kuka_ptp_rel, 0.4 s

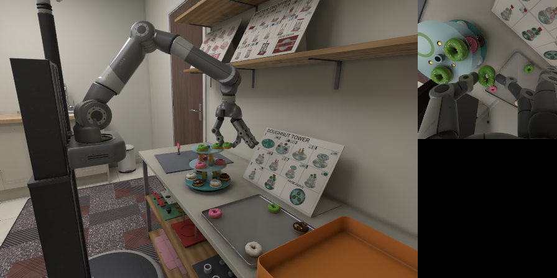R joints -11 32 -44 98 6 70 -3, 573 -209 1001, 1 0 -100, 53 -85 0, 35, tips 0 -30 175, 30 117 163, 0 28 178, -30 120 161. Torso joints 741. Base. Camera 52 -991 1246, 46 85 -24, 88 -48 0

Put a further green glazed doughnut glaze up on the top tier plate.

PTP_REL {A1 -6.59, A2 -7.97, A3 2.44, A4 5.39, A5 -6.63, A6 -0.90, A7 -5.81}
GRIP(33.4)
SET_index({index_x 0.0, index_y 1.0, index_z -0.5})
